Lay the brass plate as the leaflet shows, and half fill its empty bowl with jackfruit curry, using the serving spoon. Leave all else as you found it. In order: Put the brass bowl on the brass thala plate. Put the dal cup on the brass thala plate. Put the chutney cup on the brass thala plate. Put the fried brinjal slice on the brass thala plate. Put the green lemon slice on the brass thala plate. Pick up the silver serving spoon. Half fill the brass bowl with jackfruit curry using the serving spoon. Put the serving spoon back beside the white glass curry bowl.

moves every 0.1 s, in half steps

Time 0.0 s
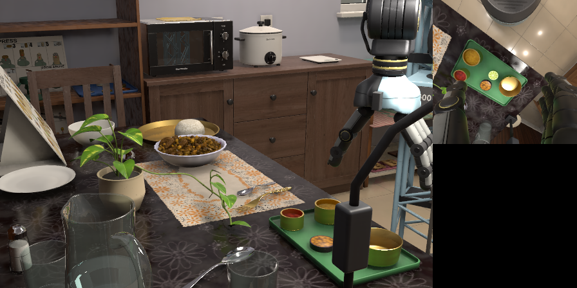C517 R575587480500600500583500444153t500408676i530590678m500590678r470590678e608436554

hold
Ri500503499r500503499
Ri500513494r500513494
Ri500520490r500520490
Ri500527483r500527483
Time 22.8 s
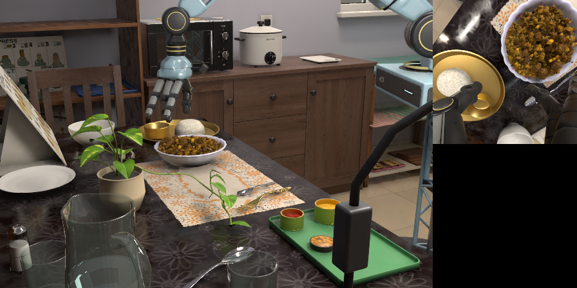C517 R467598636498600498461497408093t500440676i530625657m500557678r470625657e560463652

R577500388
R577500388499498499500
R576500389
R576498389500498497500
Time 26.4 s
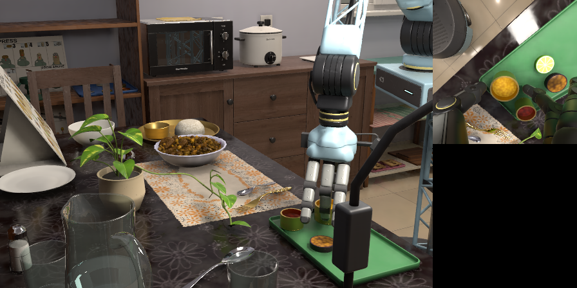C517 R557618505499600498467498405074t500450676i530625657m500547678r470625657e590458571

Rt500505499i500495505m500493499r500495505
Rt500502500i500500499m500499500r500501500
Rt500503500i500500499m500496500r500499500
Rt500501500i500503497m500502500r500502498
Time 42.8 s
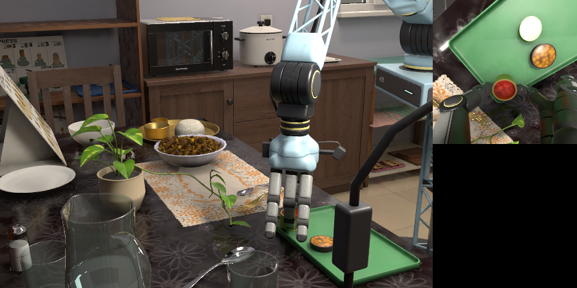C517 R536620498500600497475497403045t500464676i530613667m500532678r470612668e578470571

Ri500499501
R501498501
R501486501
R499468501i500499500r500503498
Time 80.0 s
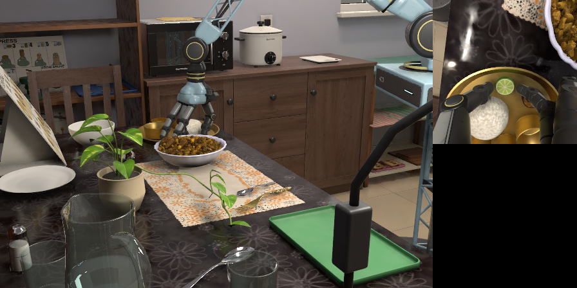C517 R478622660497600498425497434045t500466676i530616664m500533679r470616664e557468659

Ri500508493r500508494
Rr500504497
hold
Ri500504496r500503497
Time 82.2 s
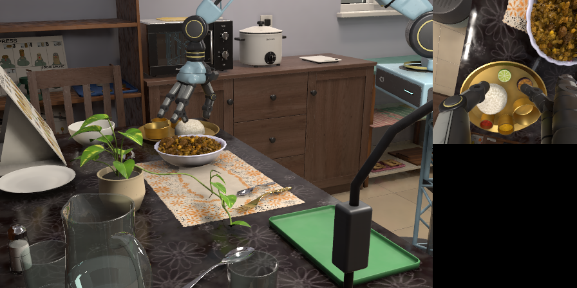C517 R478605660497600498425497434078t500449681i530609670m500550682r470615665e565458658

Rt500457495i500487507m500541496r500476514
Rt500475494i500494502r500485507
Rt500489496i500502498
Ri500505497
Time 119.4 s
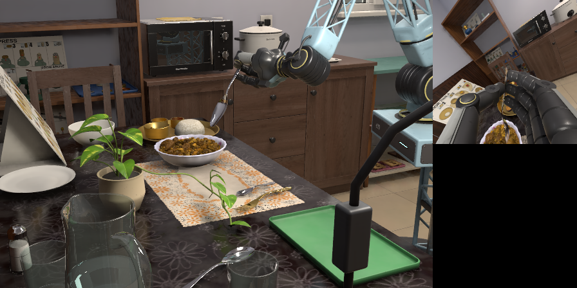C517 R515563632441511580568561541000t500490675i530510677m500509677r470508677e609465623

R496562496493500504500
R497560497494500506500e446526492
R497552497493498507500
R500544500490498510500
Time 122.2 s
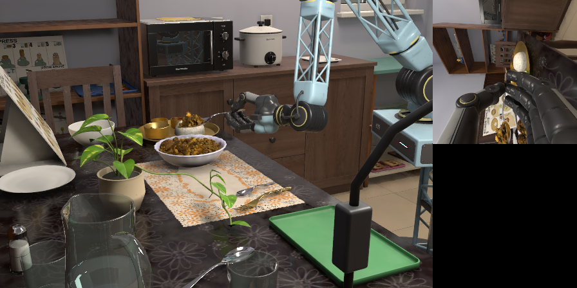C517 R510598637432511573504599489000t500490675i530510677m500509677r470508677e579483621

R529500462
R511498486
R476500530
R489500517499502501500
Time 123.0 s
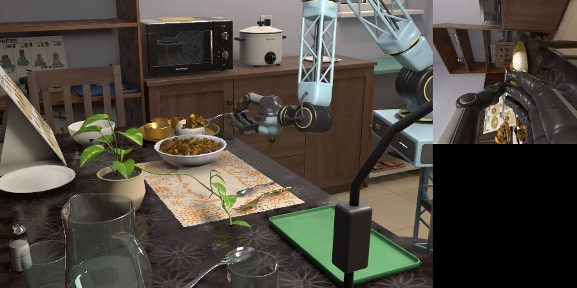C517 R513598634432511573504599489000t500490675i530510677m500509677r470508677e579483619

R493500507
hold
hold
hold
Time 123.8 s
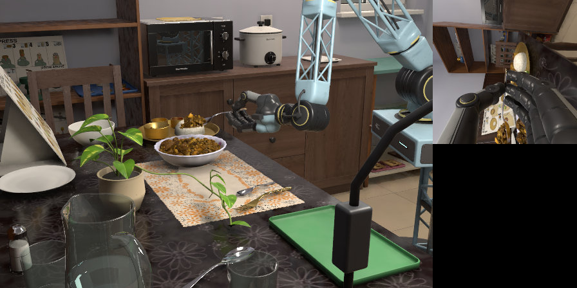C517 R512597635433511573507599492000t500490675i530510677m500509677r470508677e581482620

R501454501520500477500
R499450499521500473500
R496448496521500473500
R490450493521500473500
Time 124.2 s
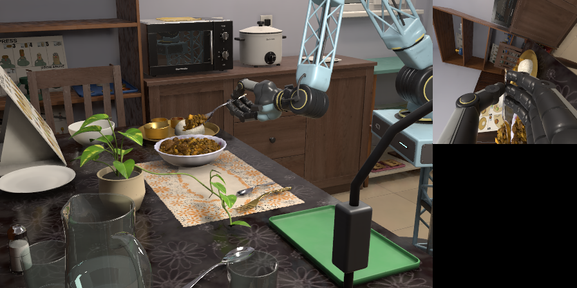C517 R512587635435512575526596507000t500490675i530510677m500509677r470508677e590475621

R489452492522500474500
R486456489522500474500
R486460489521500476500
R486468489515500482500
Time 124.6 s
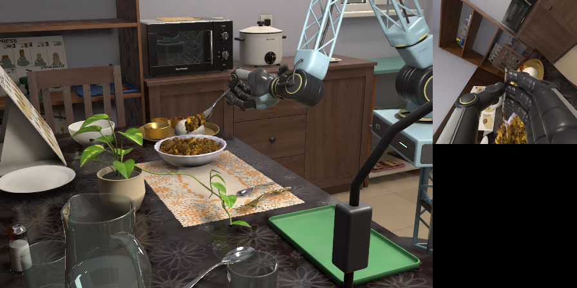C517 R509577632437512577544587522000t500490675i530510677m500509677r470508677e597471621

R489478492510500487500
R482490487506500494500e492504503
R480498486
R506500506
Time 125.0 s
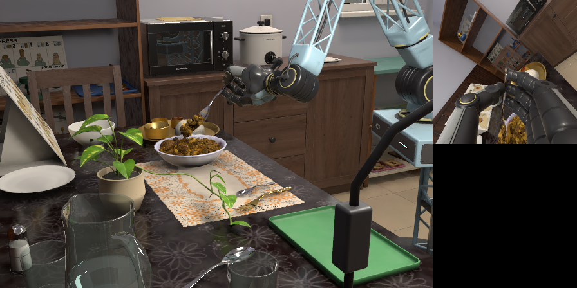C517 R506575630438513578550582526000t500490675i530510677m500509677r470508677e596471622

R533498524
R511498508
R474500480
R486500489500500500500
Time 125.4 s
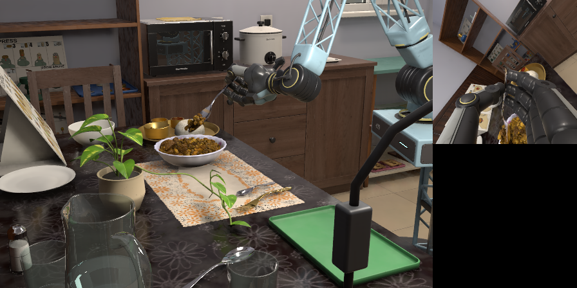C517 R507575630438512577550583527000t500490675i530510678m500509677r470508677e597471622

R523498520
R521498518
R496502496
R486502489
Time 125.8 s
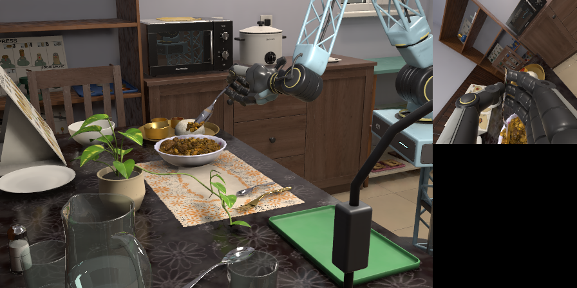C517 R509575632438512577550582527000t500490675i530510678m500509677r470508677e598470622

hold
hold
hold
hold
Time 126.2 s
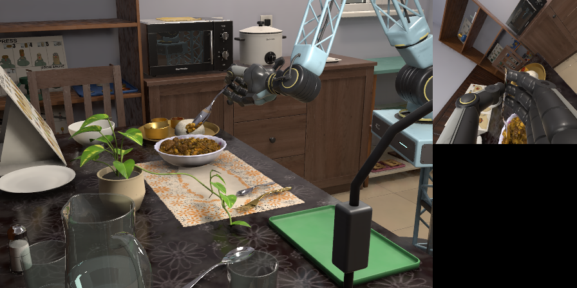C517 R508575631438512578550583527000t500490675i530510678m500509677r470508677e598470622

hold
hold
Ri500488495
hold
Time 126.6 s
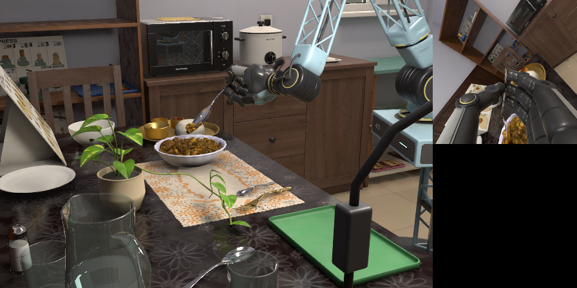C517 R508575631438512577550583527000t500490675i530510678m500509677r470508677e598470622

hold
hold
hold
hold
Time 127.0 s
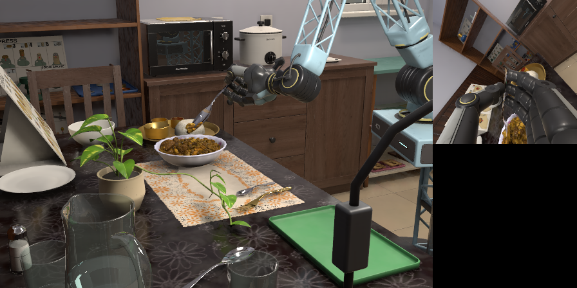C517 R508575631438512577550583527000t500490675i530510678m500509677r470508677e598470622

hold
R504496504503500494500
R509492506508500489500
R513488510515500482500
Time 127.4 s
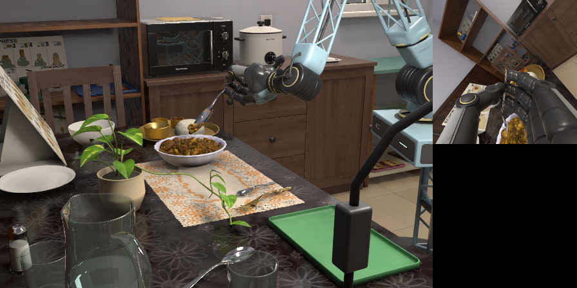C517 R509574632438512578553580529000t500490675i530510678m500509677r470508677e599470622

R516486513518500476500
R516488513518500476500
R511494508515500482500
R503512503
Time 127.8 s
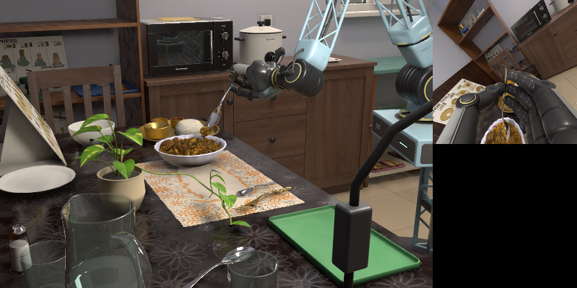C517 R512572634440512579565566539000t500490675i530510678m500509677r470508677e602468623

R501528501499502501500
R501538501492502509500
R501542501489500514500e463520497
R504544501486500517500e462522499
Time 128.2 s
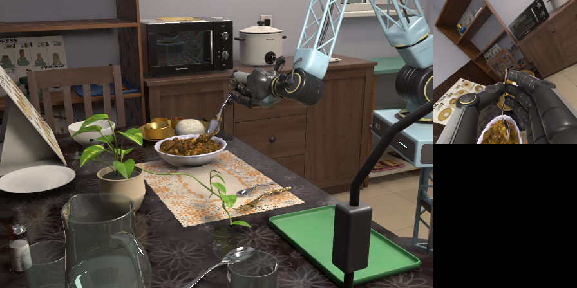C517 R512579635440512579562570536000t500490675i530510678m500509677r470508677e596471621

R503548503485500518500
R501546501483500520500
R501546501482500521500
R500544500482500521500
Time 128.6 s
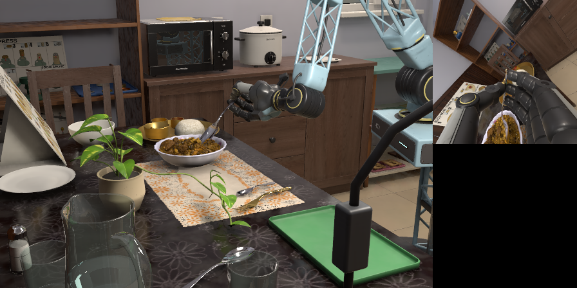C517 R512589635438513578551582527000t500490675i530510678m500509677r470508677e588476620

R499544499482500521500
R496542496483500523500
R494542494483500523500
R491540492483500520500
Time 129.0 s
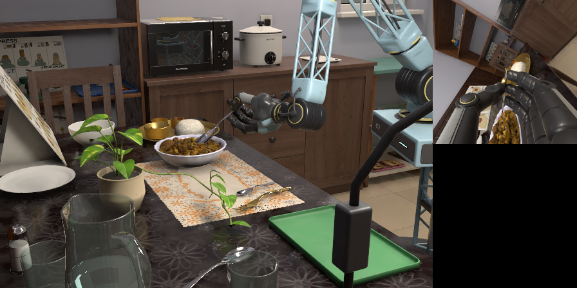C517 R512598634436512576536592516000t500490675i530510678m500509677r470508677e580483618

R489538492485500518500e463532497
R487536490485500518500i500487494m500484492r500484492
R486532492485500518500
R491522492485500518500
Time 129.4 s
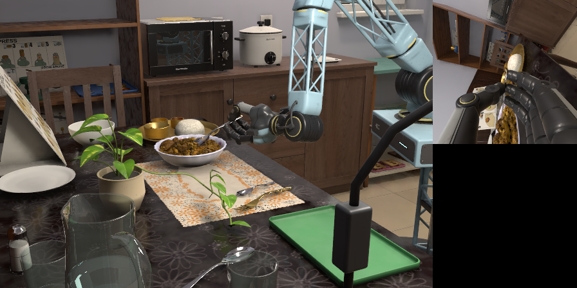C517 R509606632435512575523597505000t500490675i530510678m500509677r470508677e572489617

R496514496485498518500
R501504501483498520500
R507494507483500520500
R514476511486500517500
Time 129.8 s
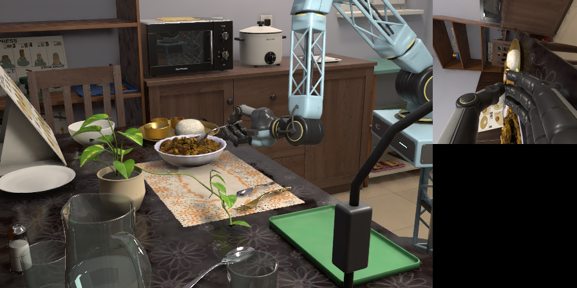C517 R509607632433511573510599494000t500490675i530509677m500509677r470509677e571490617

R516460513490500513500
R516458513
R514468506
R521482484e514488500
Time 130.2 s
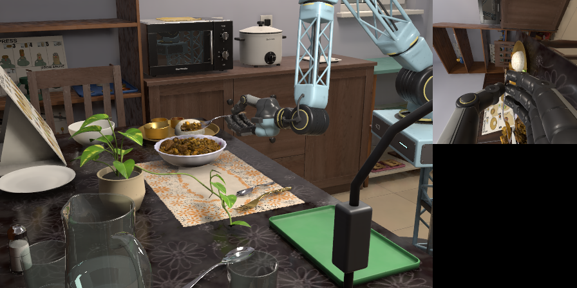C517 R512600634432511572504599489000t500490675i530509677m500509677r470509677e578484619

R525492472
R497500503
R471500538
R490500516
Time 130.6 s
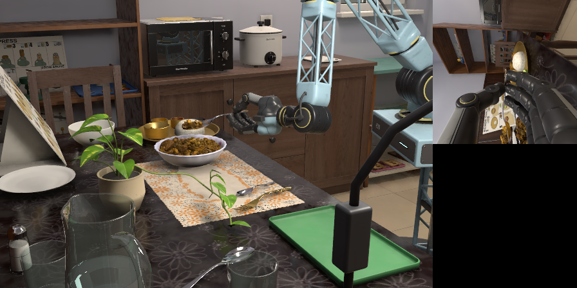C517 R512599635432511573504599489000t500490675i530509677m500509677r470509677e578483620

R525500469
R511498483
R475500531
R478500531499502501500
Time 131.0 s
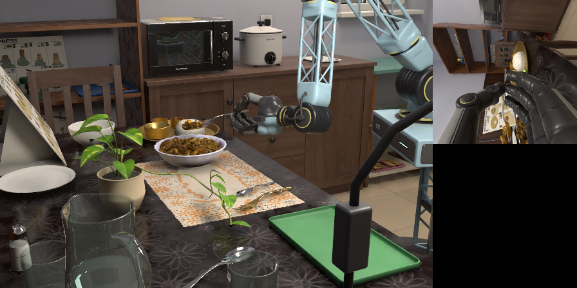C517 R512599635432511573504599489000t500490675i530509677m500509677r470509677e579483620

R507500493
R517498480
hold
hold
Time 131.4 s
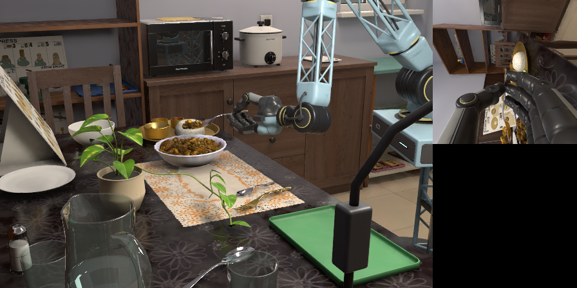C517 R513599634432511573504599489000t500490675i530509677m500509677r470509677e579483619

hold
hold
hold
R496504507494500500500
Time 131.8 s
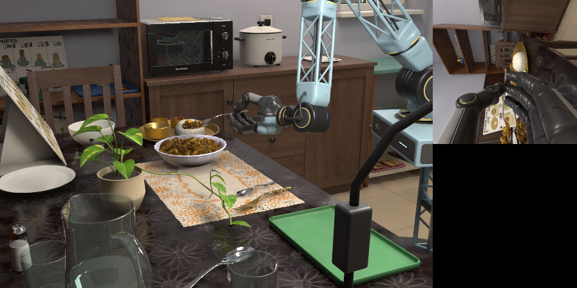C517 R513599634432511573504599489000t500490675i530509677m500509677r470509677e579483619

R492510517489502503500e499498521
R487516530486504509500e487506524
R482522541487504513500e478516523
R475524554489506514500e470522524
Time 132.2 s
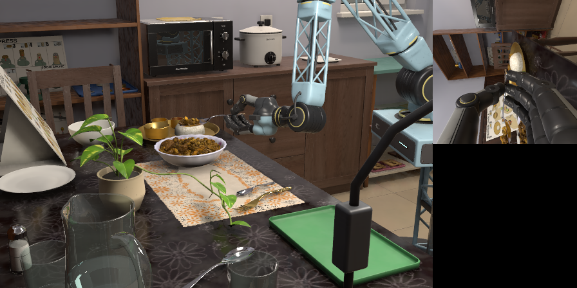C517 R510602639433513573499598481000t500490675i530509677m500509677r470509677e576484623

R469524565490508516500e468524530
R462518575494510514500e469524531
R457510584500512511500e472524534
R455504588501512507500e478518537
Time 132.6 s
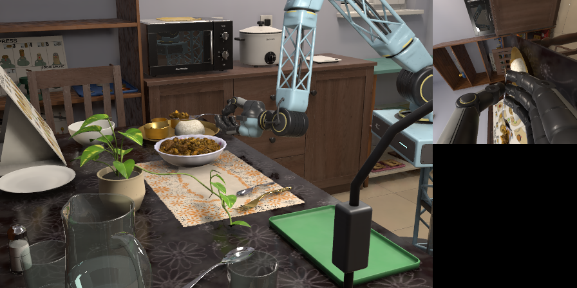C517 R503606655438510578488597478000t500490675i530509677m500509677r470509677e570490629

R457500589503512503500e483514537
R457496589504514501500e485514535
R457498584504512501500e482518533
R459498575504510501500e483518528
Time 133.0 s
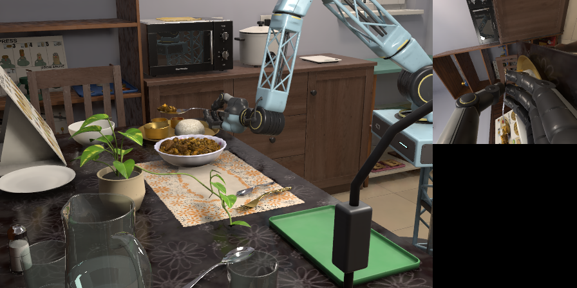C517 R493606674446507584484597482000t500490675i530509677m500509677r470509677e566493637

R466496565503510500500e487514524
R475496551504508496500e494508520
R483496537504506490500
R492492523504504482500
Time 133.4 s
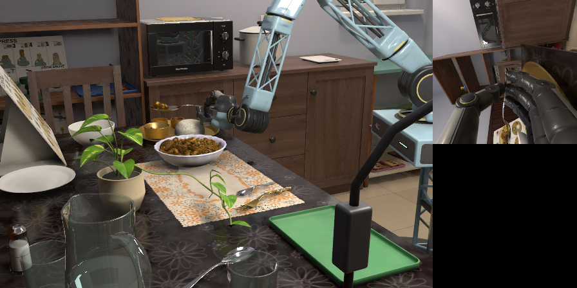C517 R488605685451505587487598487000t500490675i530509677m500509677r470509677e564496641

R497488514504502476500
R500482506506500475500
R499476501507500473500
R496466496510500470500
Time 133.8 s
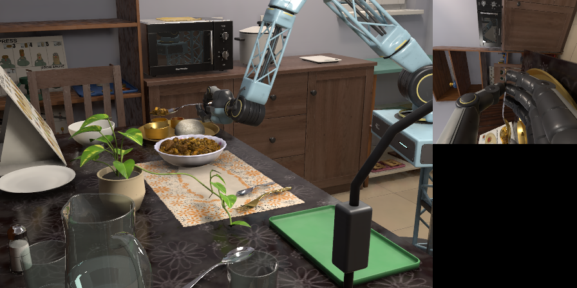C517 R487602687454510588505599491000t500490675i530509677m500509677r470509677e568491641

R493460496513500467500
R490460496513500470500
R490464496511500474500
R490472496510500482500
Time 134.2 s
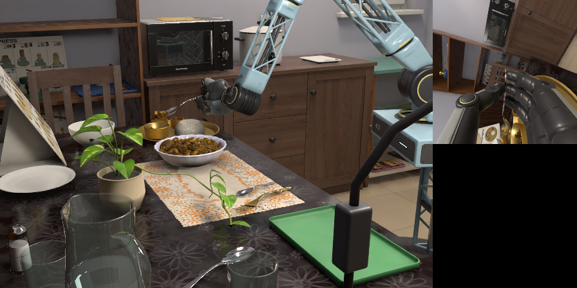C517 R485594686456512589527596500000t500490675i530509677m500509677r470509677e573486639

R493482496506500489500e506494503
R496492499
hold
hold
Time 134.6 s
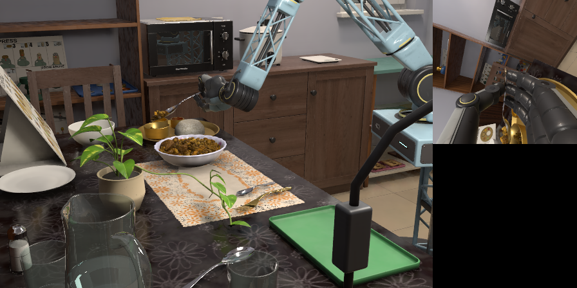C517 R484592686457512589533594502000t500490675i530509677m500509677r470509677e574486639

R500500500500500500500
hold
hold
R497492497503500494500
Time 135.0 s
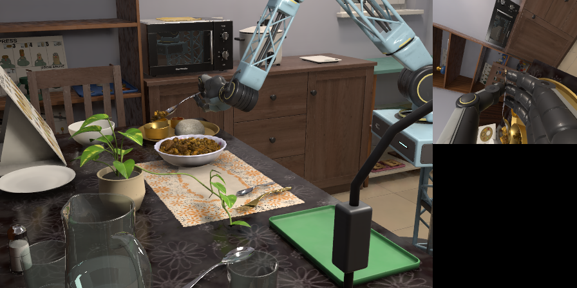C517 R484592686457513590533594503000t500490675i530509677m500509677r470509677e574486639

R493482496506500489500
R487470493510500482500
R482464490513500473500
R476462487514500469500
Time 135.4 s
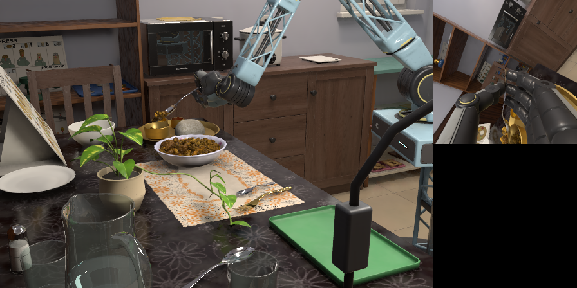C517 R482586684459512590546588509000t500490675i530509677m500509677r470509677e576484637

R474462489514500469500
R473464490514500469500
R472464489514500469500
R469468486515500470500
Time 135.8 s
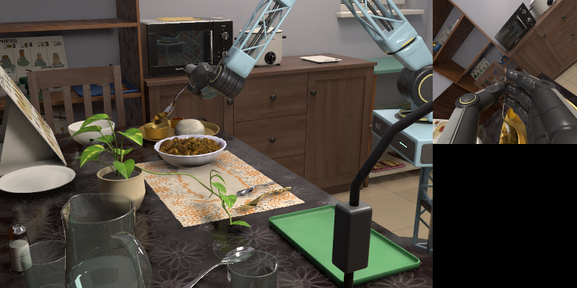C517 R476579682462512592566574517000t500490675i530509677m500509677r470509677e577483635

R469470486515500470500
R466472483515500470500e490510496
R463470483515500470500
R460474483514500469500
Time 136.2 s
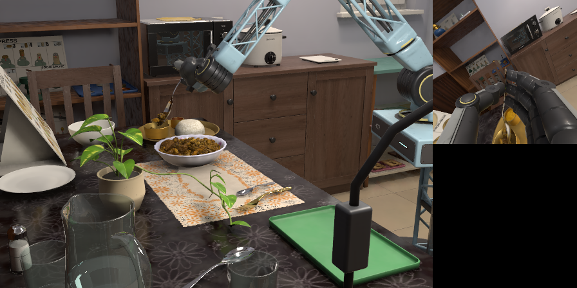C517 R469573679465511593580554524000t500490675i530509677m500509677r470509677e574485633

R457476480514498469500
R455478480515498470500
R453480482517500469500
R453482479517500469500
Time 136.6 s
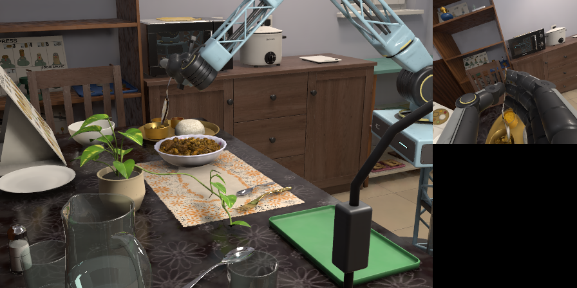C517 R460568675468508594591531528000t500490675i530509677m500509677r470508677e570490630

R450484476515498470500
R449486478515498470500
R453490479514498472500e470532490
R463494483511500477500
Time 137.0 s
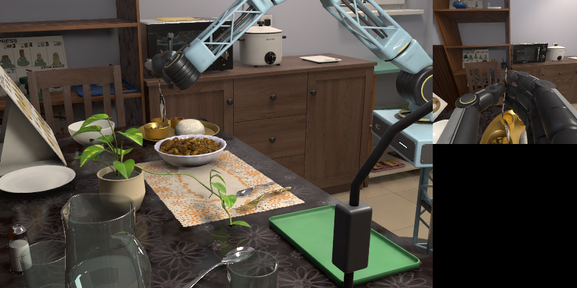C517 R450565670469505595595507531000t500490675i530510677m500509677r470508677e564496627

R473496490508500483500
R486498494
hold
hold
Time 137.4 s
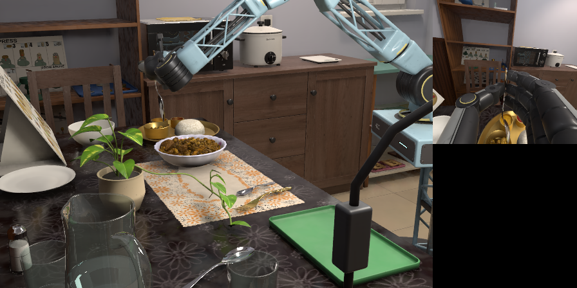C517 R446564668470504595595498530000t500490675i530510677m500509677r470508677e561499626

R500498500500498500500
hold
R503496500
R510486501497498503500
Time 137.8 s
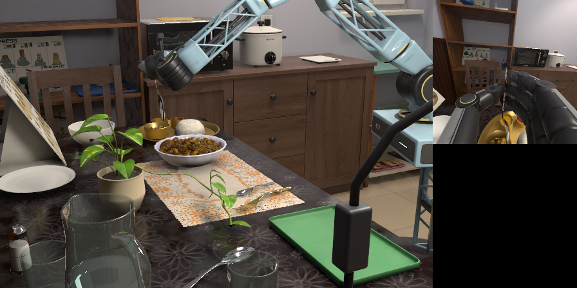C517 R446564668469504595595498531000t500490675i530510677m500509677r470508677e562499626

R521472498496496507500
R545456491492494514500
R569450481487492518500
R597460464485490524500e591418508
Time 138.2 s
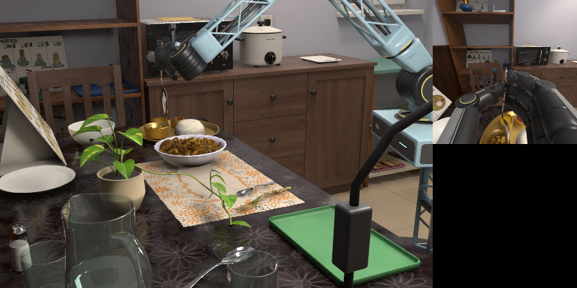C517 R455557667464506593593509535000t500490675i530510677m500509677r470508677e572488627

R616482448482488527500
R630500437480488528500
R641506431479488530500
R641514431478488531500
